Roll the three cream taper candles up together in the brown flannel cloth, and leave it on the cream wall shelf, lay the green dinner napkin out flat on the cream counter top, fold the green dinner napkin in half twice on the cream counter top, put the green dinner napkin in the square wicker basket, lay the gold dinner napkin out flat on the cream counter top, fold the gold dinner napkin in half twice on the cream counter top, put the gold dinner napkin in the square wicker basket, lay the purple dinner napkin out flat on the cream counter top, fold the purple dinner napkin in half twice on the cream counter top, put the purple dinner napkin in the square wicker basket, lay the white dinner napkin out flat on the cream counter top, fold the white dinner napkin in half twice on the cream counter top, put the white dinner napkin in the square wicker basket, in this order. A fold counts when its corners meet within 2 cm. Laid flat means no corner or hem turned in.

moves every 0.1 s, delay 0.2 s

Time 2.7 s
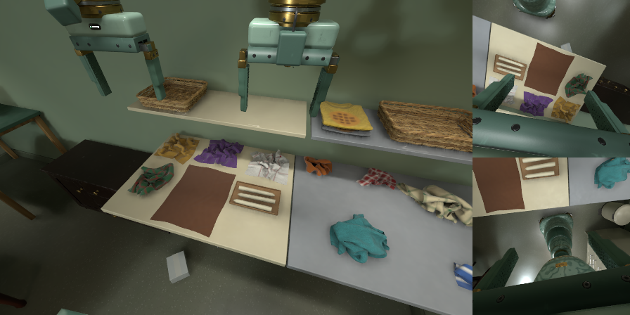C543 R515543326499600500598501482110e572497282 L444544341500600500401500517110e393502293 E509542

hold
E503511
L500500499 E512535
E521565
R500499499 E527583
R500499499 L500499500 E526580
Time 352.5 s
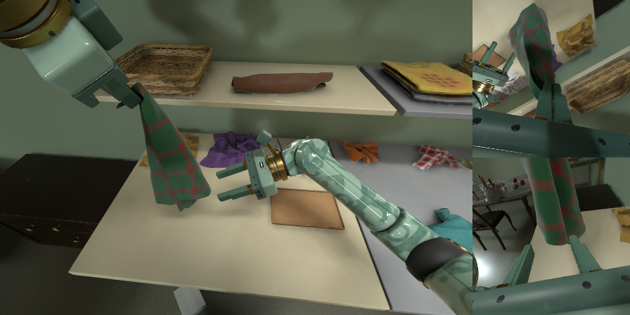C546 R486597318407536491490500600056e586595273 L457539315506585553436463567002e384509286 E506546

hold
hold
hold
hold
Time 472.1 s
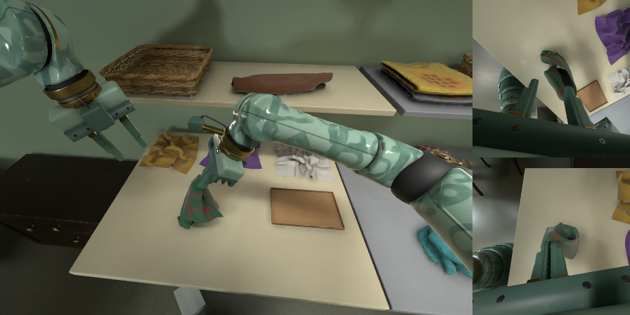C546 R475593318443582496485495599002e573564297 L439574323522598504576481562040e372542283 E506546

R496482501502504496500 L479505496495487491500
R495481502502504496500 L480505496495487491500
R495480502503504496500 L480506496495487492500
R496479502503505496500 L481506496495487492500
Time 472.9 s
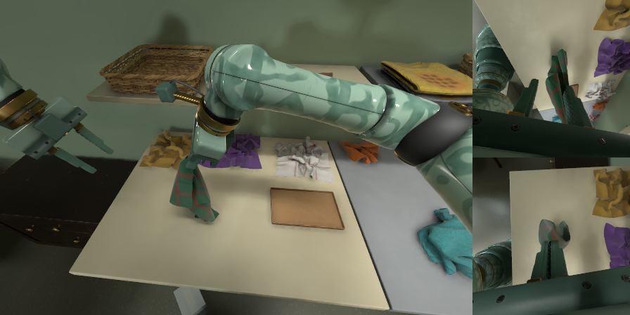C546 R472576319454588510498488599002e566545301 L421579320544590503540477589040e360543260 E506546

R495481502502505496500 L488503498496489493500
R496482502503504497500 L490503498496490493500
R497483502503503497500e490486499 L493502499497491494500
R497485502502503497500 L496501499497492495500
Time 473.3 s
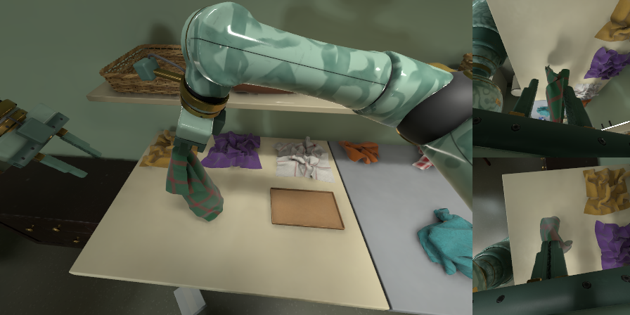C546 R469568320459590515503485599002e562535301 L416581320554584506521480596040e358541251 E506546

R497487501502504497500 L498500499498495497500
R498489501502504497500 L499499500499498498500
R499492501502503497500
R499494501502502498500
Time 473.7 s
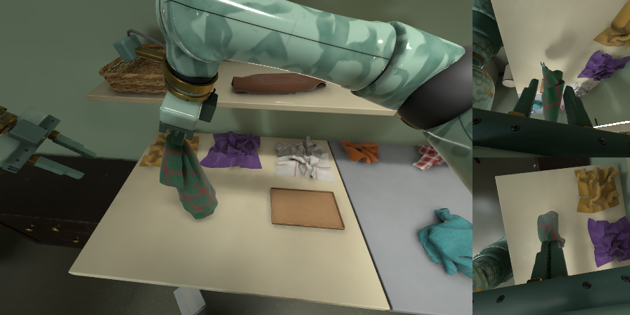C546 R468561321465591520508481598002e557528301 L414581319558581508511483598040e357540247 E506546

R500497500501501499500
R501498500
hold
hold
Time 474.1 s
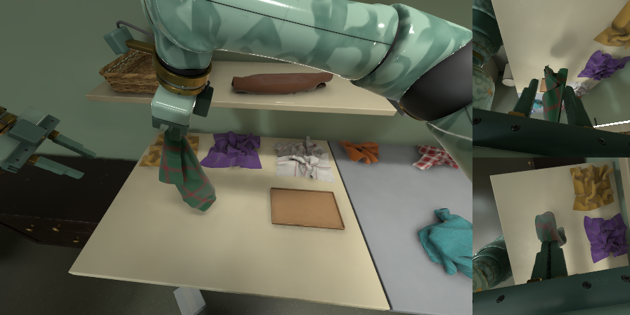C546 R468559322468592523510479597002e555524300 L414581319559581508510483598040e357540247 E506546

L500500499
hold
hold
hold
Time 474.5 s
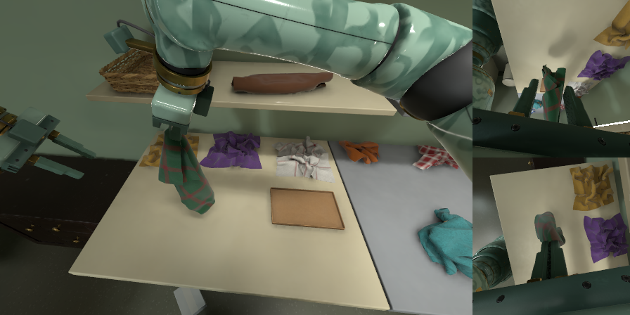C546 R468559322468592523510479597002e555524300 L414581319559581508510483598040e357540247 E506546

hold
hold
hold
hold
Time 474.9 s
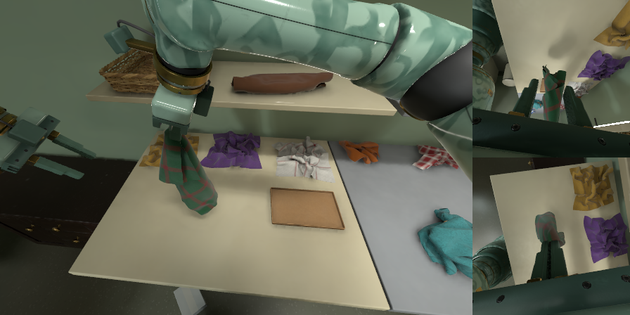C546 R468559322468592523510479597002e555524300 L414581319559581508510483598040e357540247 E506546

hold
hold
hold
hold
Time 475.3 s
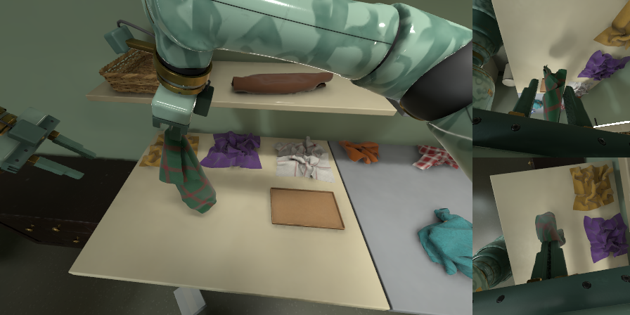C546 R468559322468592523510479597002e555524300 L414581319559581508510483598040e357540247 E506546

hold
hold
hold
hold
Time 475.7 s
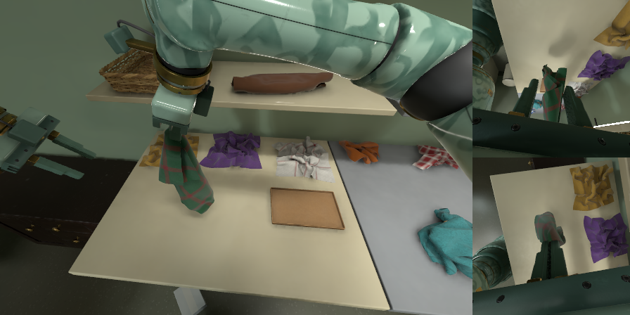C546 R468559322468592523510479597002e555524300 L414581319559581508510483598040e357540247 E506546

hold
hold
hold
hold
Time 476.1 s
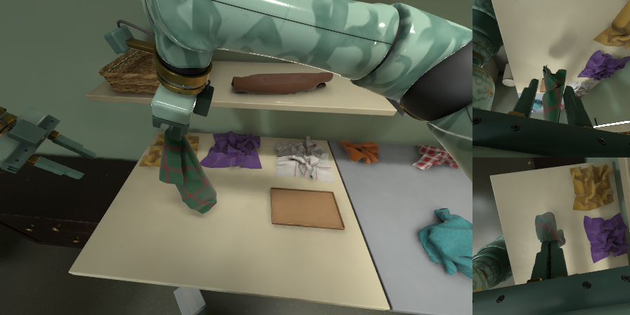C546 R468559322468592523510479597002e555524300 L414581319559581508510483598040e357540247 E506546

hold
hold
hold
hold
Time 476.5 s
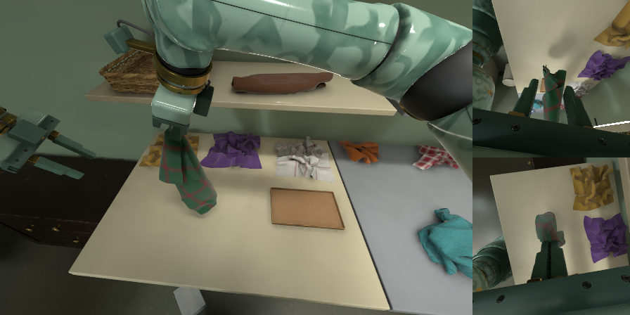C546 R468559322468592523510479597002e555524300 L414581319559581508510483598040e357540247 E506546

hold
hold
hold
hold
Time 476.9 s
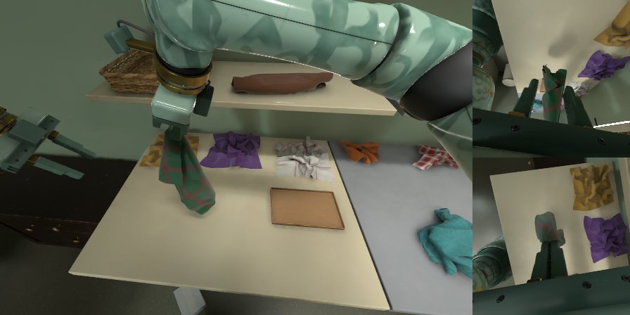C546 R468559322468592523510479597002e555524300 L414581319559581508510483598040e357540247 E506546

hold
hold
hold
R500500500 L502500501500497499500
R501500501 L505500502500495498500
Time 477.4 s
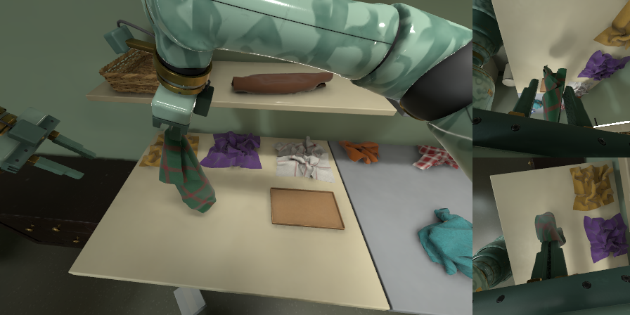C546 R468559322468592523510479597002e555524300 L414581319559581508510483598040e357540247 E506546

R502500502 L508501502501494497500
R502499504 L511502504501492497503
R503499506 L513502505500491496500
R504499507 L515503506500491496500
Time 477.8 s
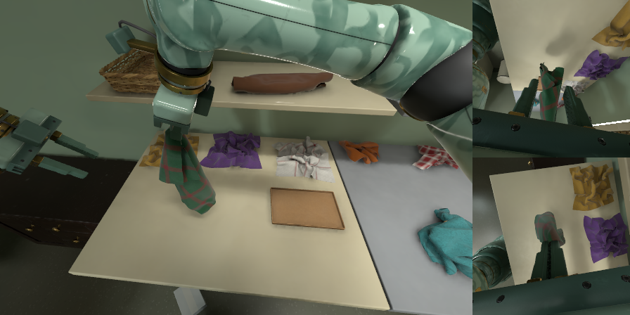C546 R468559322468592523510479597002e555525300 L416581320560579512504482598040e357540246 E506546

R504500508 L517503507501490496500
R504500508 L519503507501490495500
R505499509 L519503506500490495500
R505499510 L518503507500490495500
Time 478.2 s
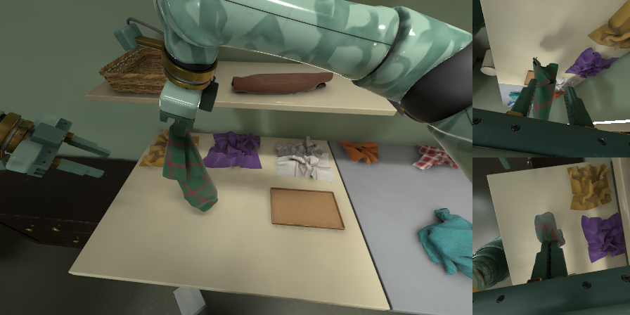C546 R470559325468592523510479597002e556525300 L422583323562576521489482598043e357540246 E506546

R505500510 L517503507501490495500
R505500510500501500500 L517503506501491495503
R506499510 L518503505501494494500
R506499510 L519502505501497491500
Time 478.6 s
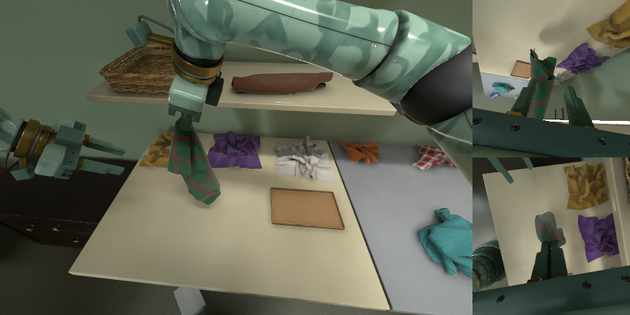C546 R472559330468592523510479597002e557526300 L430584326564571530473483595043e357541248 E506546

R505500511 L521502505501498489500
R505500510 L522502505501498489500
R505499509 L523502505501498489500
R505499509 L524502505501498488500
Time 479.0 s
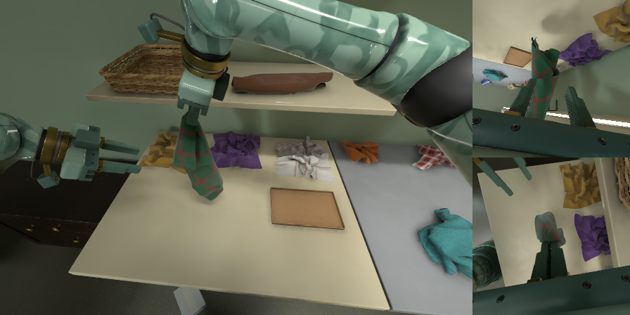C546 R474559334468592523510479597002e558527300 L438586328570562535465486593046e358543251 E506546

R504499508 L523501505501498488500
R503499507 L522501505501498489503
R503500505 L521501504502498489500
R503500504 L520501503502499489500
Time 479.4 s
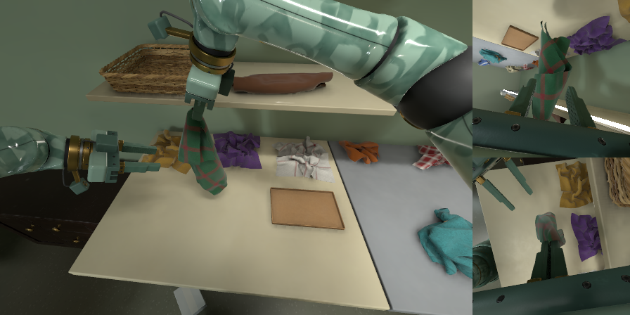C546 R476559338468592523511479597002e558528301 L448587331578549538461492592046e359546256 E506546

R502499503 L517500503501499490500
R501499502 L514500503501499491500
L510499502501499493500
L506499501500499494500
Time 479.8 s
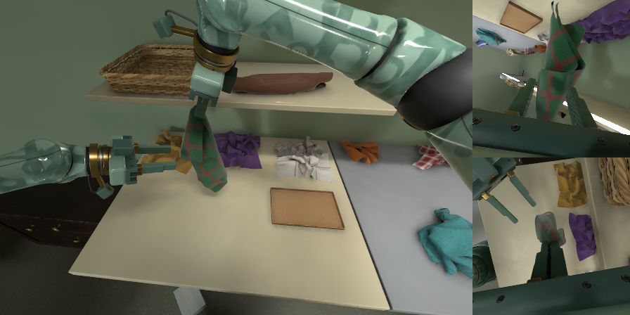C546 R477559341468592523511479597002e558529301 L457587333584536540458497591049e361551261 E506546

L503499500500499496500
hold
hold
hold
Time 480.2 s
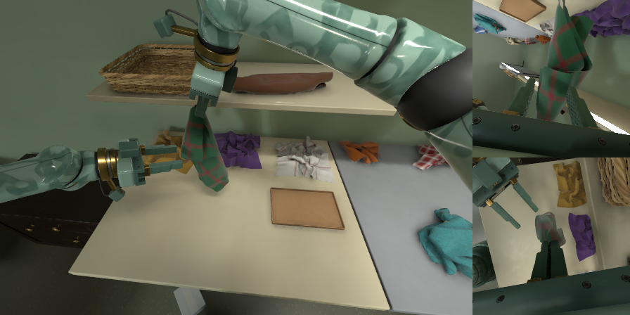C546 R477559341468592523511479597002e558529301 L460587333586528542456500590049e362554262 E506546

hold
hold
hold
hold
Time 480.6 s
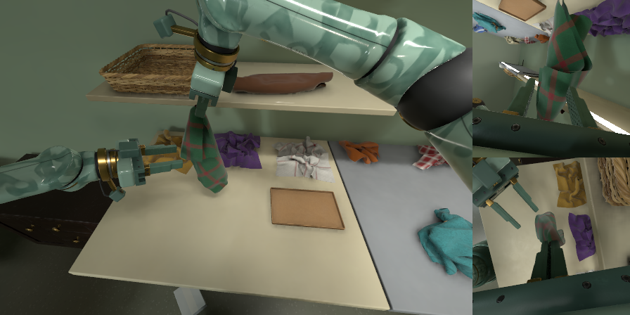C546 R477559341468592523511479597002e558529301 L460587333586528542456500590049e362554262 E506546

L500500500
hold
hold
hold
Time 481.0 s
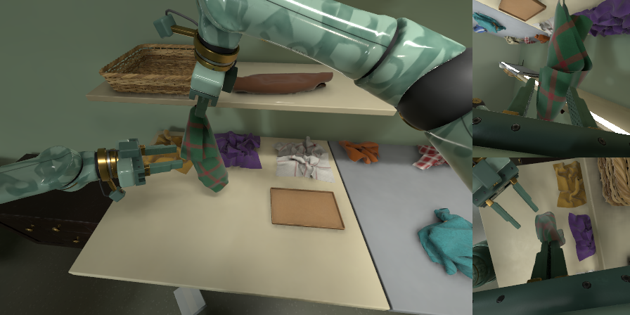C546 R477559341468592523511479597002e558529301 L460587333586528542456500590049e362554262 E506546

hold
R501499498 L497499498
R502498497 L492498497
R504496496 L486496496
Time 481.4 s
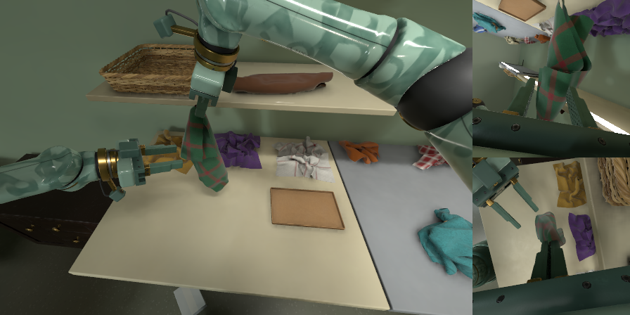C546 R477559341468592523511479597002e558529301 L460587333586528542456500590049e362554262 E506546

R505495495 L483496495
R504496496 L485497495
R502497497 L490497497
R501498498 L493498498
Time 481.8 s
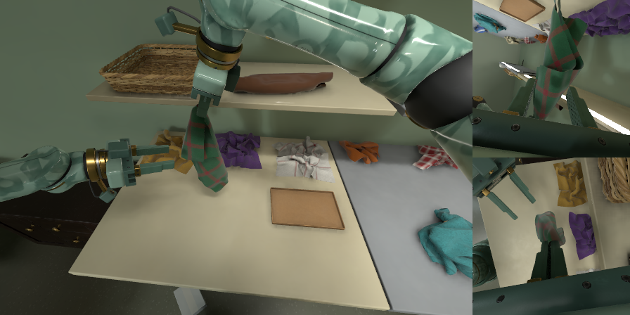C546 R479558339468592523511479597002e560528300 L454586332586528542456500590049e360551258 E506546

R501498498 L493498498
R501498498 L492498497
R501497497500499499500e501499500 L491498497e499505490
R501496496501496499500 L491499496500499499500e498507489
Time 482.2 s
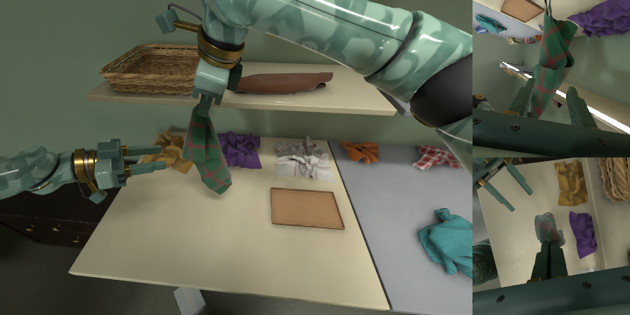C546 R479557338468592523511479597002e561527300 L451585331586528542456500590049e359549255 E506546

R500498497500494499500 L490497497e497503489
R501493497501492499500 L490495498501500501500e498499490
R501494494501490498500 L491499496501502501500
R500492493501489498500 L494501496500504501500
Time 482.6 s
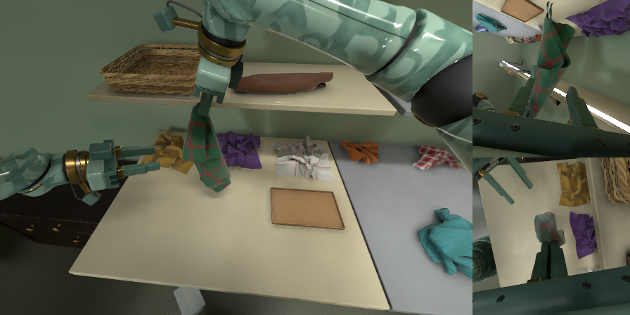C546 R480556337468592522505479598002e561527300 L448585330587528542456501590049e358550251 E506546

R500492494501487498500 L496503497500505501500
R500492494501486498500 L496504497500505501500e500503499
R501491493501485497500 L497505496500505502500e501505501
R501490492502484497500 L497507496499506502500e501504503
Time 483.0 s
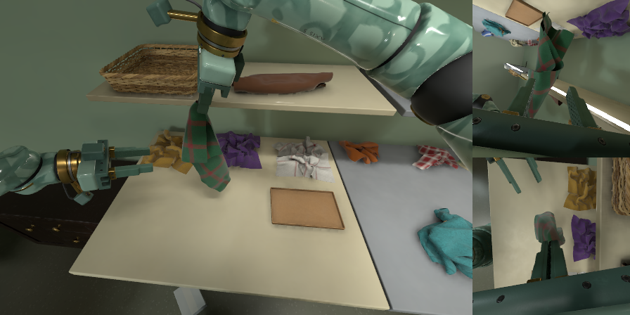C546 R480553335467593518488477597002e561527300 L445586329588529537461499592049e358551250 E506546

R500491493502484497500 L497508496499507502500
R500491494501483497500 L497508497500507502500
R500491493501482497500 L497509497500507502500
R500490493502482497500 L498509496500508502497
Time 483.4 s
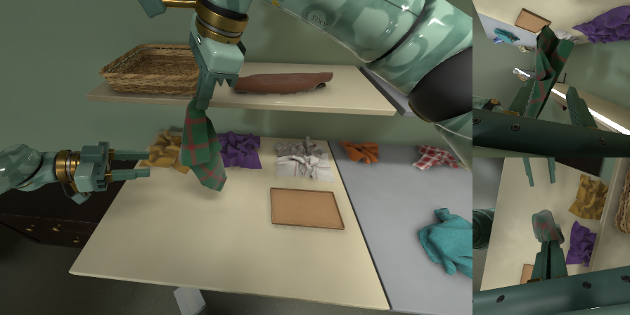C546 R480549332467594512465476591002e559525300 L443588327590532529469499595049e358553251 E506546

R501490493502483497500 L498510496499508502497
R501490493502483497500 L498510497499508502500
R501491493502482497500 L498510497500507503500
R501492494501482497500 L498510497500507503500
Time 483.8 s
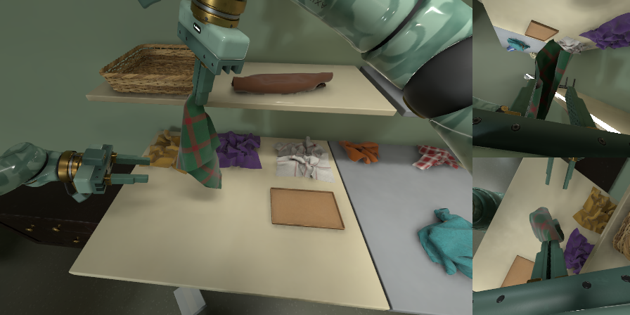C546 R480545329469595506441476577002e556524300 L442593326592534519480499598046e360559252 E506546

R501492494501483497500 L498509496499508502500
R500492494502484497500 L498509497499507502500
R501492495502484497500 L499509497500507502500
R501493495501484497500 L499508497500507502500
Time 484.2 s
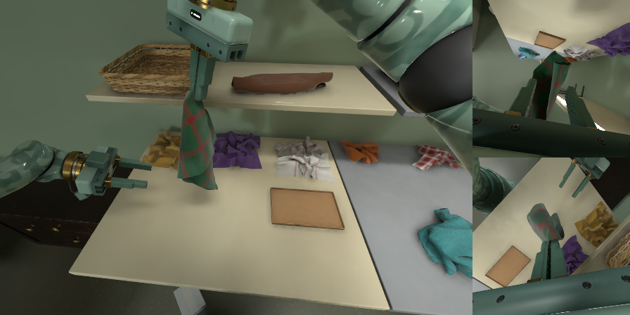C546 R480542327473596500422478558002e553522299 L440597325592537508492499600046e362565255 E506546

R501494496501485498500 L499507498500506502500
R501495497501487498500 L499506498500506502500
R501496497501488498500 L499505498500506502500
R500497497501489498500 L500504498500505502500
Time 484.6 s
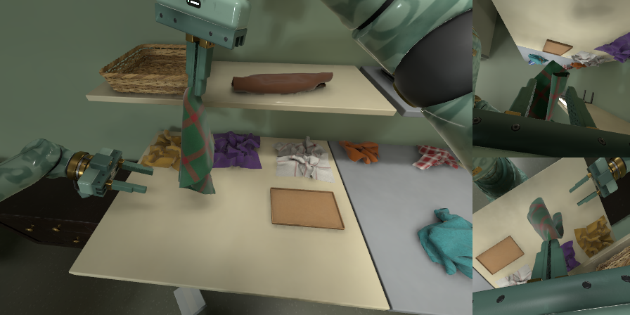C546 R480539325477597497410480538002e550519298 L440601324592540499502499600046e364569258 E506546

R501497498501490498500 L500502498500504502500
R501498499501493499500 L500501499500503501500
hold
hold
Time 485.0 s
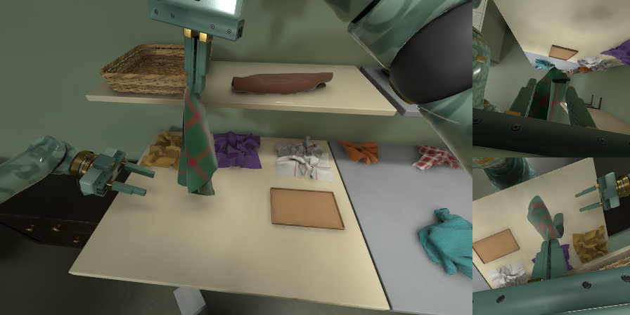C546 R481537324481598494404482521002e547518298 L439603323590542492509500600046e366571260 E506546

L500499499
hold
hold
hold
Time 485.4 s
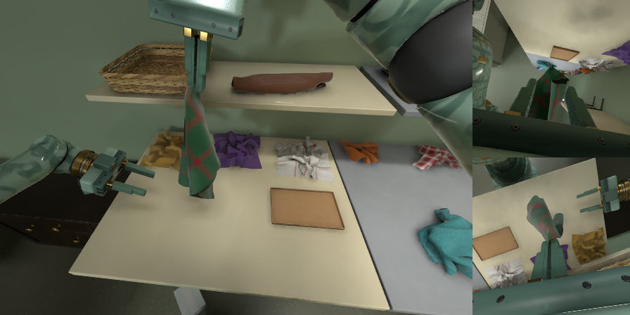C546 R481537324481598495403482519002e547518298 L439603323590542491511500599046e366572261 E506546

hold
hold
hold
hold
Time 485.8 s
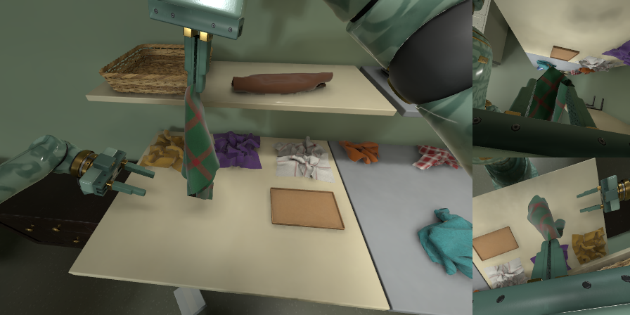C546 R481537324481598495403482519002e547518298 L439603323590542491511500599046e366571261 E506546

hold
hold
hold
hold
